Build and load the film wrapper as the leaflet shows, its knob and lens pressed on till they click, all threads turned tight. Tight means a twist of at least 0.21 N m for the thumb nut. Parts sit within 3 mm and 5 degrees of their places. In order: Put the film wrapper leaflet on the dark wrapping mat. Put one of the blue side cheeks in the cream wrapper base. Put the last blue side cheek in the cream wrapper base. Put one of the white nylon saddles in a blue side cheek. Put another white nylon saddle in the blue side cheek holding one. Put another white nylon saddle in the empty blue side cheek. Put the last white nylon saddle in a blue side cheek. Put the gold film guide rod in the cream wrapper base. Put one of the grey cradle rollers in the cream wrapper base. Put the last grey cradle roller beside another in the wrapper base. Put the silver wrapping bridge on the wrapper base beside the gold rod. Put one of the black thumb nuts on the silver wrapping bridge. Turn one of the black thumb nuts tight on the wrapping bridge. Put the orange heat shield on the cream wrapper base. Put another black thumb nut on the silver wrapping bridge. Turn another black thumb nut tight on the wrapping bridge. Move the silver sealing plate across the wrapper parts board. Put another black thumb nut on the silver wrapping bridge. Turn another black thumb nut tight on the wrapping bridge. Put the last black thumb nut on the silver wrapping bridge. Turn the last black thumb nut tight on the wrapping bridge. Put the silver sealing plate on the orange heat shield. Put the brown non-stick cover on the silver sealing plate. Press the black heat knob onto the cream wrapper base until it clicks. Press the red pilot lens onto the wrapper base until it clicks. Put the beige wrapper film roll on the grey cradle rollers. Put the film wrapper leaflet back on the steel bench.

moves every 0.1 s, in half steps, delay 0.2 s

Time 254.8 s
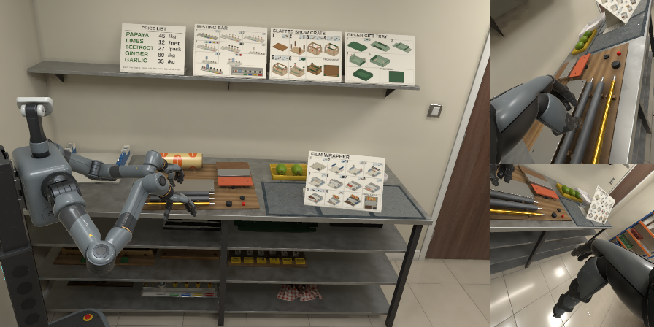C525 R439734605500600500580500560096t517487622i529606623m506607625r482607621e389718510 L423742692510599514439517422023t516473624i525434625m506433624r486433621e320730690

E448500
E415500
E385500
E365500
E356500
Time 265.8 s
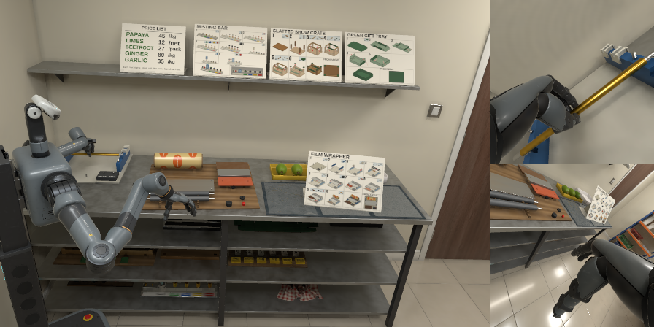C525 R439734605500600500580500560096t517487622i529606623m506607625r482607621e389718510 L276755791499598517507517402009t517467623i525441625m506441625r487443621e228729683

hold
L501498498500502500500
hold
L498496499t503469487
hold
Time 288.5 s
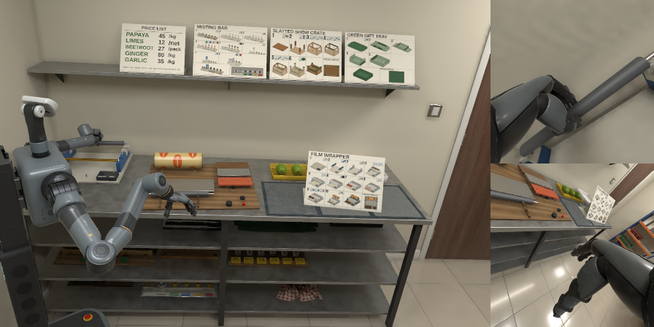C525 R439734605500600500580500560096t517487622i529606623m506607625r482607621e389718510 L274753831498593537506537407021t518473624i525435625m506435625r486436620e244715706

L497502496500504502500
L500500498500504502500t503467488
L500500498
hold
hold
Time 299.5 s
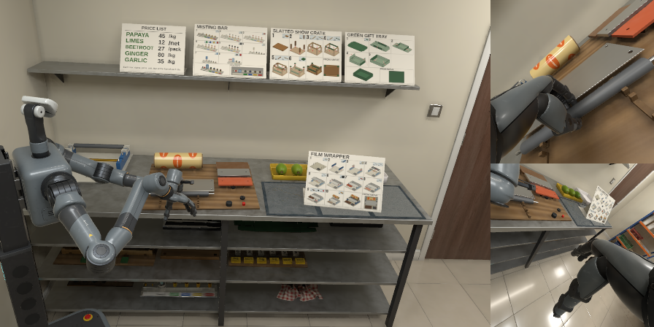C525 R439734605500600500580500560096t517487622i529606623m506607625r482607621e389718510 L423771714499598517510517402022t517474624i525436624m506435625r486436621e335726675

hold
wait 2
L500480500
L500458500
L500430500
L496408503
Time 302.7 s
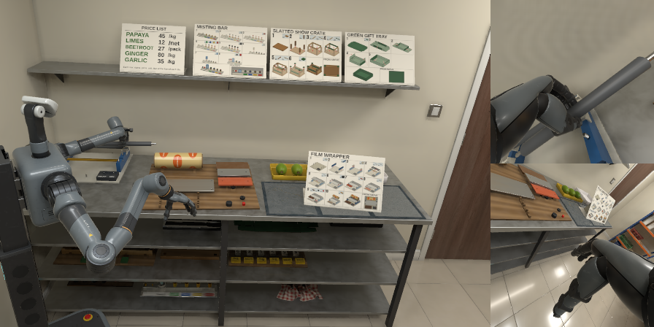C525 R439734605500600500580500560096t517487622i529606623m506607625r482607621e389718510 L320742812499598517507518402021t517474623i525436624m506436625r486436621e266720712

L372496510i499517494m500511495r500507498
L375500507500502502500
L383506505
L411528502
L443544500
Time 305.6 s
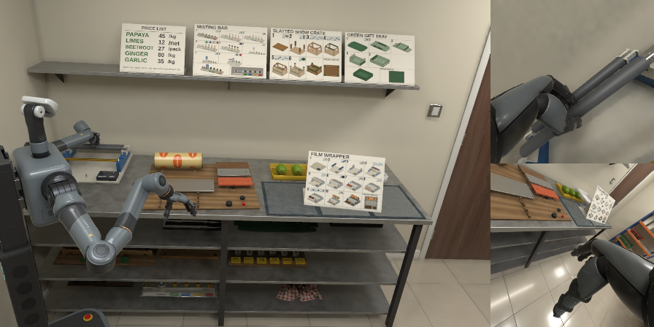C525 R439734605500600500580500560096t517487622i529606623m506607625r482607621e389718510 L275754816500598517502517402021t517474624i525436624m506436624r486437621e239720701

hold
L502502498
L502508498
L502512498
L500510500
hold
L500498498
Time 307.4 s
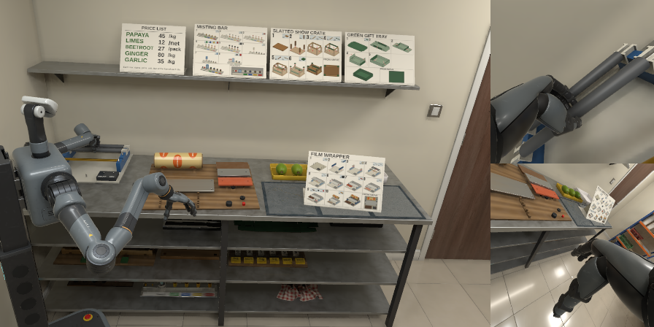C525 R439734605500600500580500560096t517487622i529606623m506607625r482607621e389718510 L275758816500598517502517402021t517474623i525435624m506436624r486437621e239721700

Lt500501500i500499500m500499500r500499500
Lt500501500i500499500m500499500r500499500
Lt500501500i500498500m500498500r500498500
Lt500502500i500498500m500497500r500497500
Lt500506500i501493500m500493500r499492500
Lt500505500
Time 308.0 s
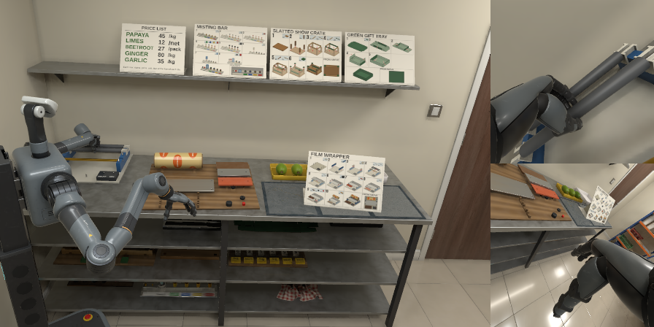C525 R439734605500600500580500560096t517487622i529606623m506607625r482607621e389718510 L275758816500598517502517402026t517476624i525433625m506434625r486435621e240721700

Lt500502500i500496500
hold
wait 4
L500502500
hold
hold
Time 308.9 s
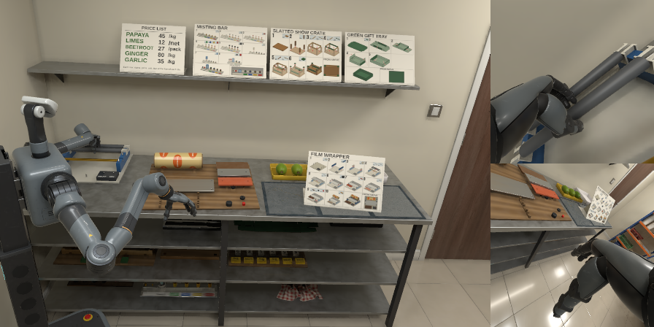C525 R439734605500600500580500560096t517487622i529606623m506607625r482607621e389718510 L275758816500598517502517402036t517480624i526427625m506427625r485427621e240721700

hold
L500484500
L500468500
L500456500
L500452498
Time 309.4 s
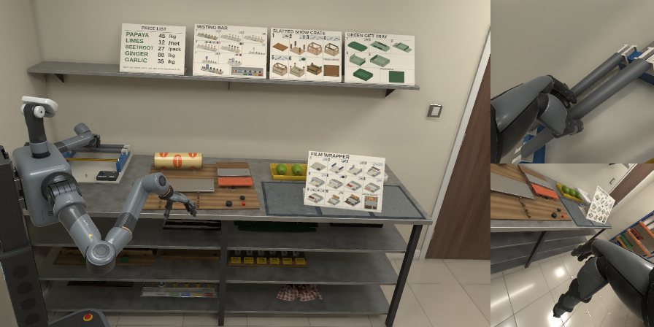C525 R439734605500600500580500560096t517487622i529606623m506607625r482607621e389718510 L275756816500598518502518402036t517480624i526427625m506427625r485427621e239721700

L500458500
L500470500
L502484500
hold
hold
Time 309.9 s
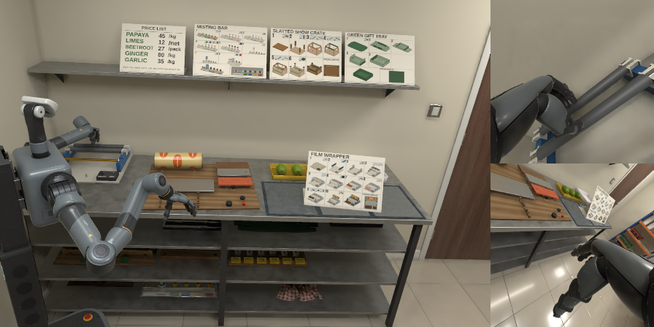C525 R439734605500600500580500560096t517487622i529606623m506607625r482607621e389718510 L275746816500598517502517402036t517480624i526427625m506427625r485427621e238717702

hold
Li500498500m500501500
Lt500507501i501490502m500508497r500505498
Lt500519501i502481502m500522480r501518487
Lt500526500i502474500m500528460r502530469
Lt500525497i502477497m500520459r502527455
Lt500517497m500508474r500514461
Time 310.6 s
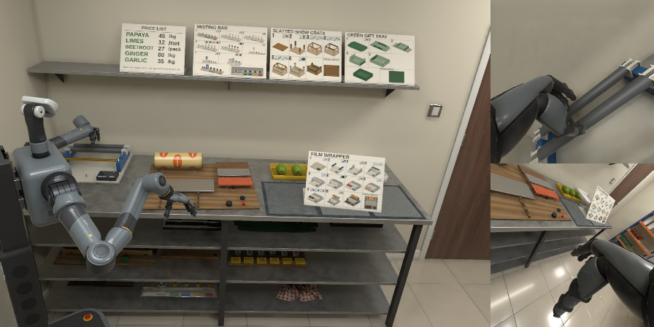C525 R439734605500600500580500560096t517487622i529606623m506607625r482607621e389718510 L275746816500598517502517402047t517491625i527413627m506443613r486439613e238717702

Lm500501488
Lm500500495
Lm500500496r500500497
Rm500499500 Lm500500498
Rm500485500r501492501
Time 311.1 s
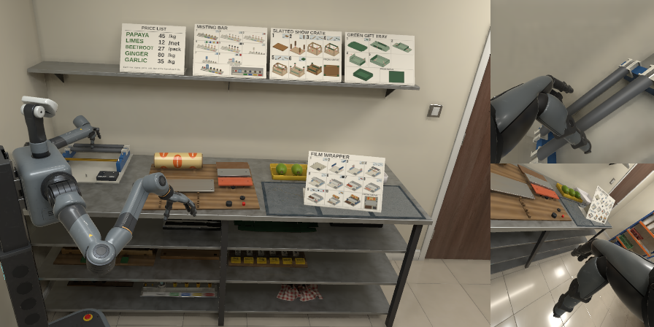C525 R439734605500600500580500560096t517487622i529606623m506607625r482607621e389718510 L275746816500598517502517402070t517513622i529395624m506456576r487460568e238717702

Rm500453486r503463497
Ri500499500m500444466r505438472
Rm500456454r504445451
Rm500480464r502470454
hold
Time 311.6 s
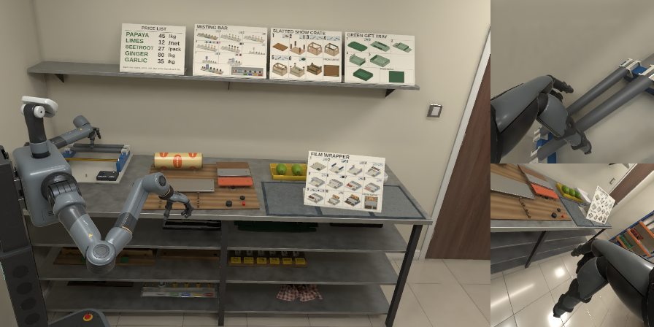C525 R439734605500600500580500560076t517487622i529605624m506555603r486556608e389718510 L275746816500598517502517402071t517513622i529395624m506456575r487460567e238717702

Rm500499494r500499492
Rm500500498r500500495
Rr500501495
hold
hold
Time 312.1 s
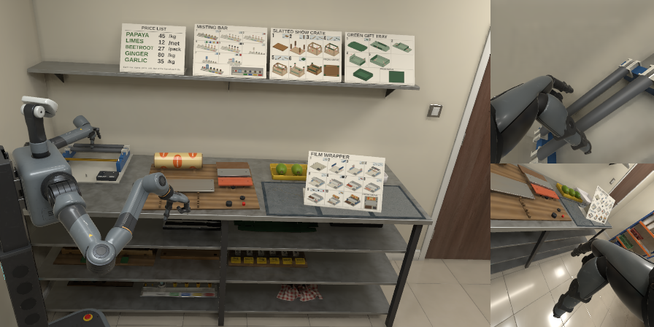C525 R439734605500600500580500560071t517487622i529605624m506544575r487540569e389718510 L275746816500598517502517402071t517513622i529395624m506456575r487460567e238717702

hold
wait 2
R513502495502500502500t500503501i499492502 L512500488498504500500t500491502i500503501
R531506490505502503500t500508502i499490502 L527500473498506500500t500489502i499508501
R548512483507502507500t500512502 L544500453496508501500i499511501e485504486
R563514478510502508500i500495500 L562498440494510501500t500494500i500506500e485504484
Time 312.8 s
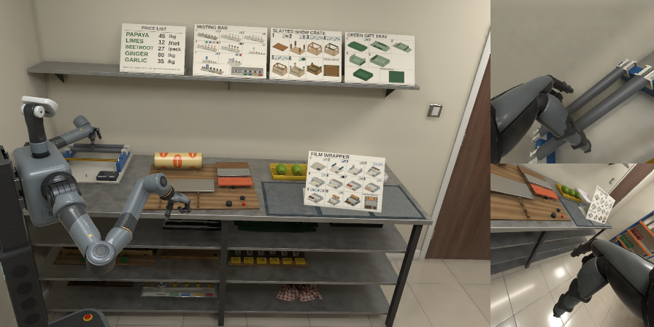C525 R441734604500600501580500560068t517488622i529601625m506544575r487541566e389719510 L276746815500599517500517401066t517509623i529396624m506456575r487460567e238717702

R581516475512504510500t500505500i500497500 L576498425492514501500i500504500e487506486
R593520473514504512500t500501500 L586498417492516501500t500493501i500506501m500500499r500500499e492510487
R594520470516504511500t500511501i499488501m500500497r500500498 L589498412492516501500t499500500i500502500m500499500e494508491
R590520471516504511500t500502500i500498500m500500499r500499500 L591500410490518502500t500501500
R575516476512504510500t500509500i499492500m500500498r500500499 L593500409490518502500m500500501
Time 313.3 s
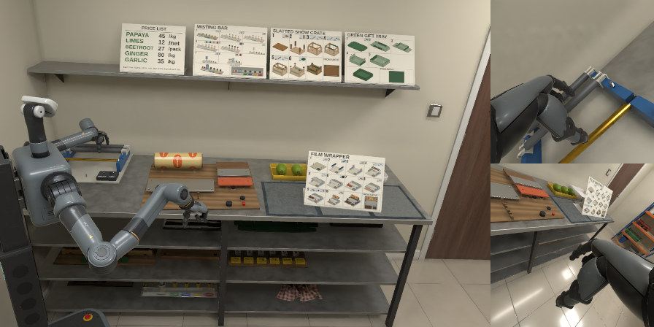C525 R460739598490599512582501558053t517499624i528593625m506544575r487541566e390721512 L295745795500599512489512401050t517498624i528408625m506456574r487460567e234719698

R559512481509504506500t500495499i501506499m500500501r500500501 L593498409490518502500
R543510488507502503500t500495499 L591498410490518502500
R527506493504502501500r500500501 L591498410490516502500e524500518
R511502496m500500501 L591498410490516502500e529498523
Ri500501500 L591498412492518501500
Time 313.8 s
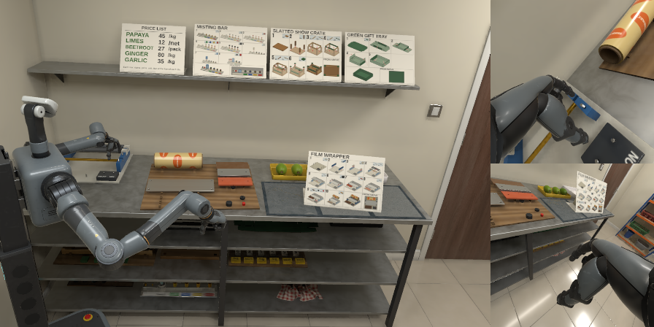C525 R477742593483596521583502556050t517501624i528591625m506544574r487540566e395721518 L320745770500600505473505404052t517500624i528407625m506456575r487460566e237721698

R500500498500500500500 L591498412493518503500
L591498412491516504500
L593498409490516502500
L591498410492518501500
R500500500 L591498412493518503500
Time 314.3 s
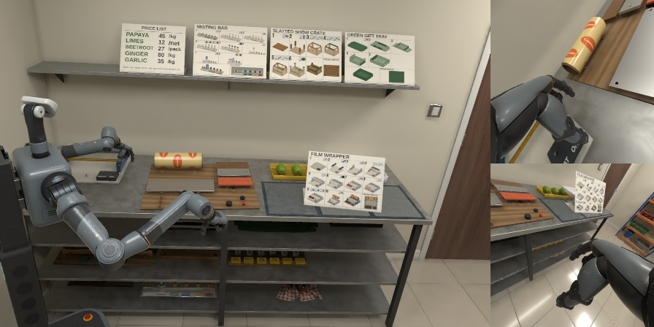C525 R478742593483596522583502556052t517500623i528593625m506544575r487540566e395721519 L344744745496600498458497409052t517500624i528407625m506456575r487460566e248722705

L591498412493516503500
L591498412492516503500
L591498412492518503500
L591496412493518503500e596504501
L591496412493516503500e597500494
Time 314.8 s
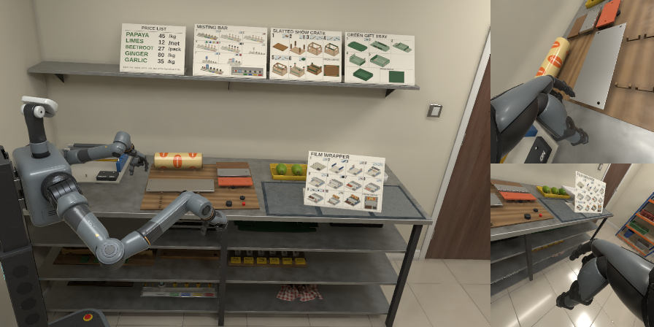C525 R478742593483596522583502556052t517500623i528593625m506544575r487540566e395721519 L369744720492599493445489417052t517500624i528407625m506456575r487460566e271726709

L591498410493516503500e599500488
L591498410493516503500e600498479
L591498410493518503500e599492473
L591498410492518503500
L590498414494516503500
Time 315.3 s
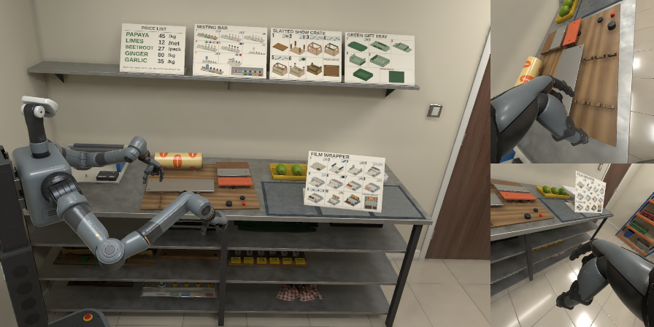C525 R478742593483596522583502556052t517500623i528593625m506544575r487540566e395721519 L393743695486598488433482428052t517500624i528407625m506456575r487460566e299726706

L586498417494516501500
L574498427494514501500
L558498442496510501500
L542500462496506501500
L526500477498504500500
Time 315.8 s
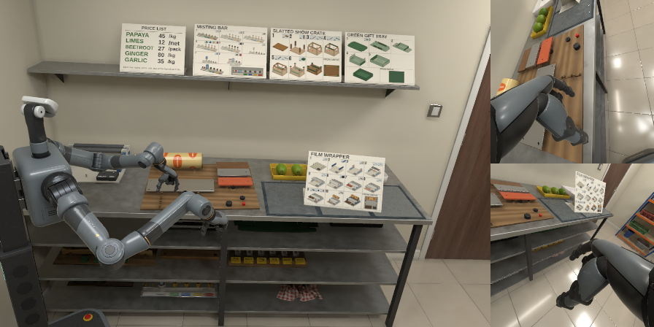C525 R478743593483596522583502556052t517500623i528593625m506544575r487540566e395721519 L415743673480597486424475440052t517500624i528407625m506456575r487460566e323722695

L510500490498502498500
hold
L500500500
hold
L500500500
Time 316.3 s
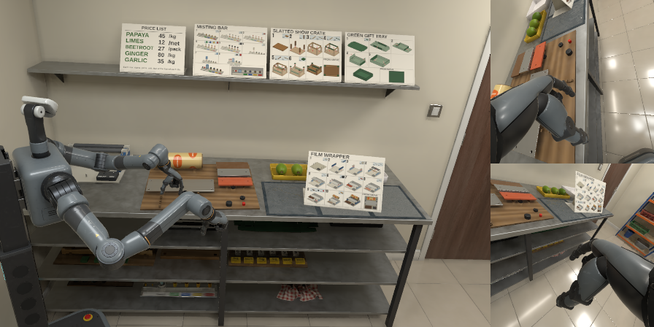C525 R478742593483596522583502556052t517500623i528593625m506544575r487540566e395721519 L420743668479597484423474442052t517500624i528407625m506456575r487460566e329719691

B500500495
B500500485
B500500472
R499500496 B500500461
R501500494 L501498496 B500500452
L501498496 B500500444
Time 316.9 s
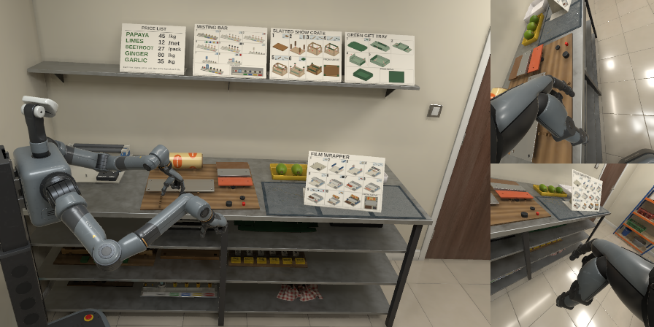C525 R478742586484596522585502552052t517500623i528593625m506544575r487540566e392721515 L423743664479597485420474445052t517500624i528407625m506456575r487460566e333720690

R499500498 B500500437
L499500498 B500500431
B500500426
R498500496 L499500498502502499500 B500500422
B500500420
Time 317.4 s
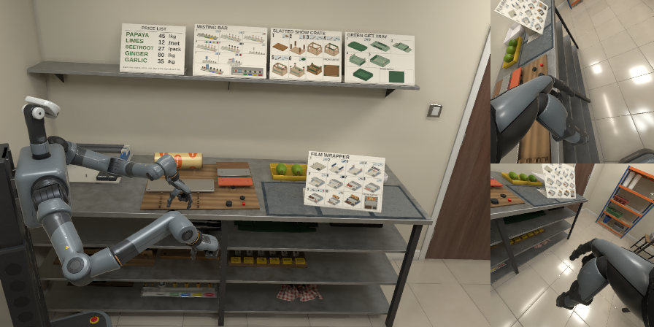C525 R473742547489596525594502533052t517500623i528593625m506544575r487540566e373721496 L436743634476597490411474463052t517500624i528407625m506456575r487460566e353719679

L499498498500500500500 B500500419
R498498501 B500500421
B500500423
B500500427
L500500503 B500500433
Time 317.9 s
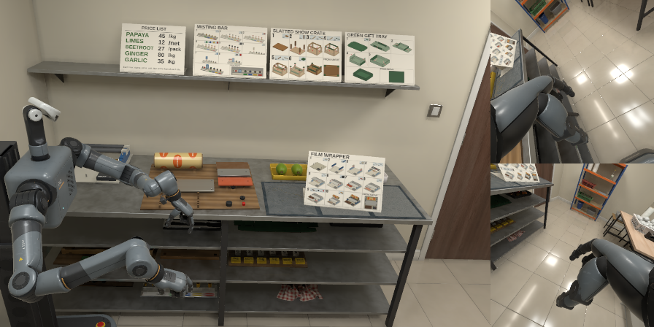C525 R451743496497596528600502504052t517500623i528593625m506544575r487540566e342721477 L442743591474597498404474492052t517500624i528407625m506456575r487460566e376719658

B500500440
R500498503 B500500449
R502498504 B500500458
L501500503 B500500468
B500500479
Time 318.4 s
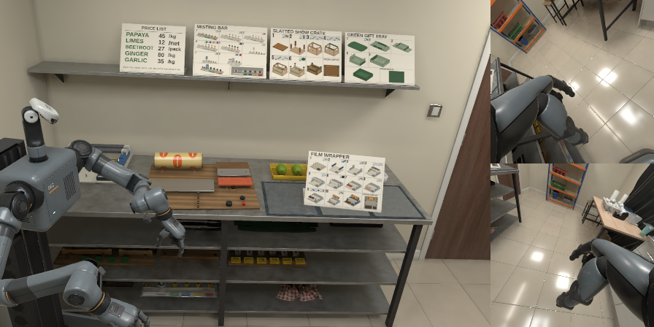C525 R424742462504596528598502479052t517500623i528593625m506544575r487540566e313721469 L437743555475597504405474515052t517500624i528407625m506456575r487460566e390719637

R502500504 L501500503 B500500489
L501500505 B504500497
B513500501
B525500501
B537500500
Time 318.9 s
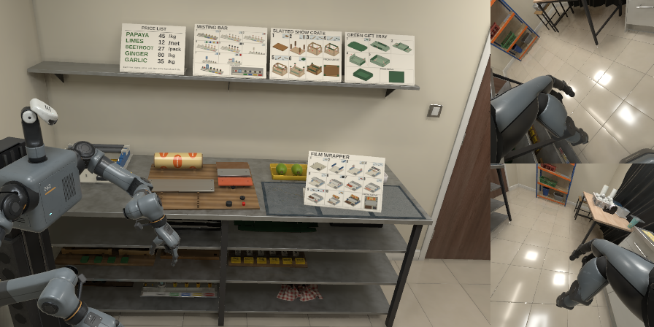C525 R414742453506596527596502472052t517500623i528593625m506544575r487540566e304721468 L435742546475597506406475522052t517500624i528407625m506456575r487460566e393719630

B547500500
B555500500
B559500500
R502500501 B561500500
B561500500
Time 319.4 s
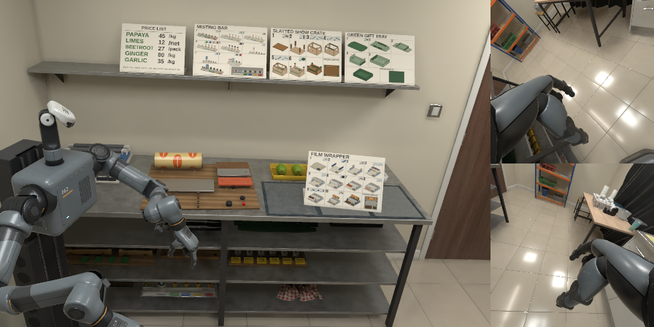C525 R436742449506596527596502473052t517500623i528593625m506544575r487540566e325721464 L456743542475597506406475522052t517500624i528407625m506456575r487460566e414720626

B559500500
B553500500
B544500500
B534500500
B522500500
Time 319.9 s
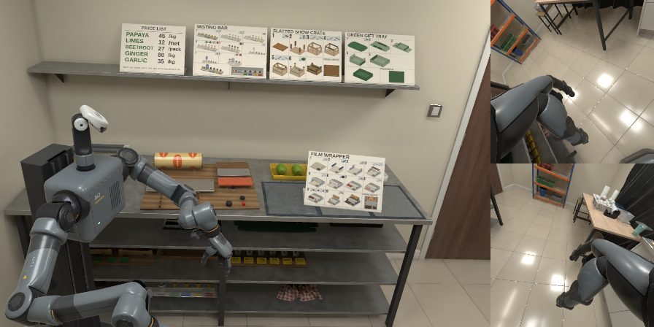C525 R468743442506596527596502473052t517500623i528593625m506544575r487540566e357721457 L487743534475597506406474522052t517500624i528407625m506456575r487460566e445719619

B510500500
B502500502
B499500507
L497498501 B499500515
B500500522
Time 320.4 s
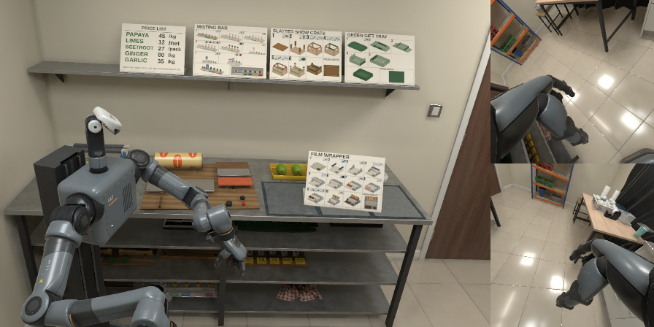C525 R478743439506596527596502473052t517500623i528593625m506544575r487540566e367721454 L497743532475597506406474522052t517500624i528407625m506456575r487460566e455719616

R505500503 B500500527
B500500532
L498498503 B500500537
R499498502 L498498503 B500500542
B500500547
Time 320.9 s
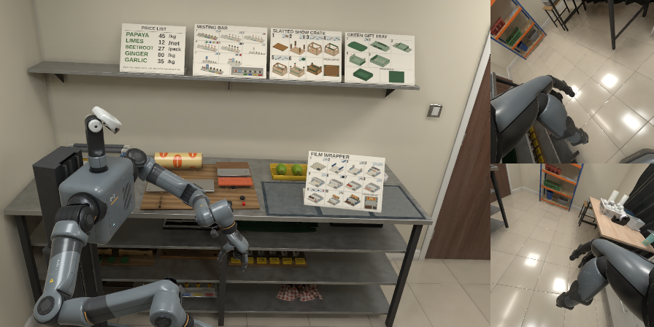C525 R488743450504596528598502481052t517500623i528593625m506544575r487540566e377721455 L500743544475597504404474514052t517500624i528407625m506456575r487460566e451719624

B500500552
B500500557
L500500503500498500500 B500500561
B500500565
R500500503 B500500569
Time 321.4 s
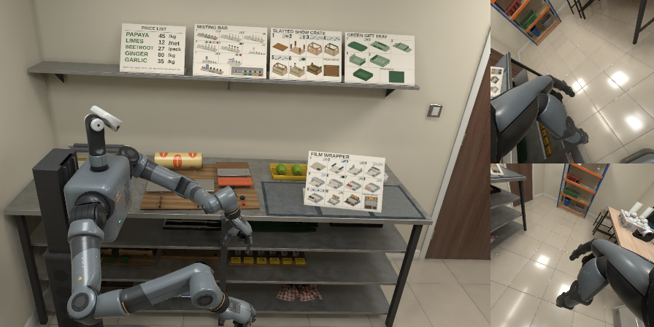C525 R510742476498596528600502499052t517500623i528593625m506544575r487540566e399721461 L504743571474597499403474496052t517500624i528407625m506456575r487460566e441720641

B500500573
B500500575
B500500578
R498498501 B500500581
B500500584
